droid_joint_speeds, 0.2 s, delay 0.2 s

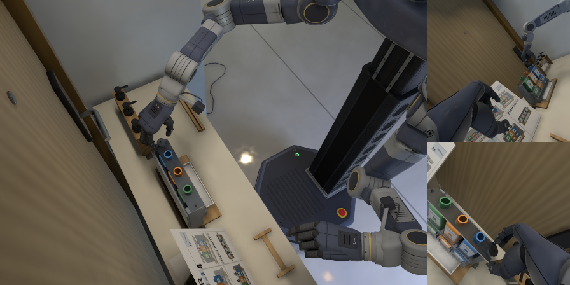R joints 42 68 -75 85 49 -69 27, 603 -182 194, 0 -1 -100, 98 20 0, 38, tips 15 20 125, 23 73 125, 6 73 125, -10 40 66, -21 39 60. L joints 21 17 27 113 68 -103 -55, 439 263 252, 44 -37 -82, -62 53 -58, 26, tips 15 -18 125, 15 -76 125, 6 -43 74, -10 -40 66, -21 -39 60. Torso joints 630. Base. Camera 707 345 1058, -23 -44 -87, -87 49 -1

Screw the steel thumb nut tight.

[0.04, 0.00, 0.00, -0.10, 0.29, 0.15, -0.51, 0.71, 0.000, 0.022, -0.002, 0.000, -0.008, -0.002, 0.000, -0.007, -0.003, 0.000, 0.000, 0.000, 0.000, 0.000, 0.000, 0.00, 0.00, 0.00, 0.00, 0.00, 0.00, -0.01, 0.73, 0.000, 0.000, 0.000, 0.000, 0.000, 0.000, 0.000, 0.000, 0.000, 0.000, 0.000, 0.000, 0.000, 0.000, 0.000, 0.001, 0.000, 0.000, 0.00]
